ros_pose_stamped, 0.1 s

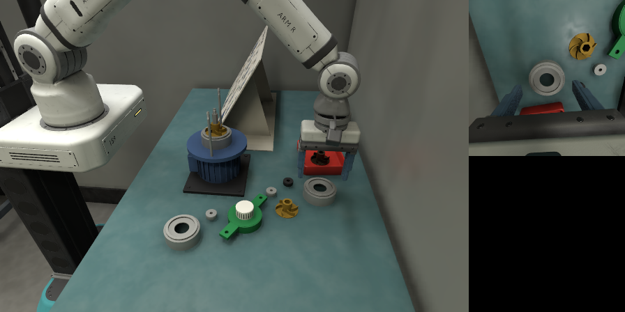R 684 -78 69, 1 0 -100, -100 -1 -1, 85. Base. Camera 581 -628 491, -14 81 -57, 99 15 -3
pose: {position: {x: 0.6843, y: -0.0775, z: 0.0692}, orientation: {x: -0.710, y: 0.704, z: -0.002, w: 0.001}}
gripper: {position: 0.0849}
base: {forward: 0.0000, left: 0.0000, turn_left: 0.000}

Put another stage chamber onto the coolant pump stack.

pose: {position: {x: 0.6844, y: -0.0775, z: 0.0555}, orientation: {x: -0.710, y: 0.704, z: -0.002, w: 0.002}}
base: {forward: 0.0001, left: 0.0000, turn_left: 0.000}
